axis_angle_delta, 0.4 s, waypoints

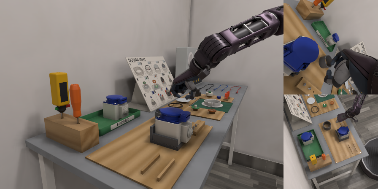R 545 -95 126, 13 -27 -95, 94 34 3, 8, tips 14 24 90, 15 54 91, 5 36 62, -8 34 55, -18 33 50. Base. Camera 131 372 283, 80 -56 -23, -57 -82 0

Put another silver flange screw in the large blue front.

position: -1.0 -4.8 -5.0; rotation: -0.35 -0.09 0.93 14.4; gripper: 0.9; thumb: 0.0 0.0 0.0; index: 0.0 -0.1 0.0; middle: 0.0 0.0 0.1; ring: 0.0 0.0 0.0; little: 0.0 0.0 0.0
base: 0.0 0.0 0.0
